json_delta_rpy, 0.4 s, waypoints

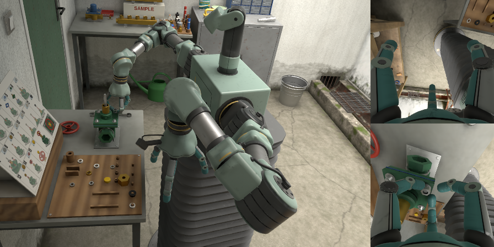R 337 -405 113, 10 7 -99, -90 42 -6, 26, tips 0 -25 135, 16 11 132, -16 9 132. L 278 299 366, 0 0 -100, 50 -87 0, 142, tips 0 82 147, 71 -41 147, -71 -41 147. Base. Camera 488 889 967, -29 -77 -57, -95 29 9

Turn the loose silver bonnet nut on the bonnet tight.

{"right": {"position": {"x": 33.7, "y": 1.3, "z": -1.0}, "rotation": {"roll": -0.1, "pitch": 0.2, "yaw": -0.6}, "grip": 0.15, "thumb": {"thumb_x": 0.0, "thumb_y": 5.6, "thumb_z": -1.4}, "index": {"index_x": 1.0, "index_y": -1.0, "index_z": 0.0}, "middle": {"middle_x": -0.1, "middle_y": 1.2, "middle_z": 0.0}}, "left": {"position": {"x": -0.1, "y": -1.0, "z": 0.3}}, "base": {"forward": -0.7, "left": 0.4, "turn_left": -0.1}}
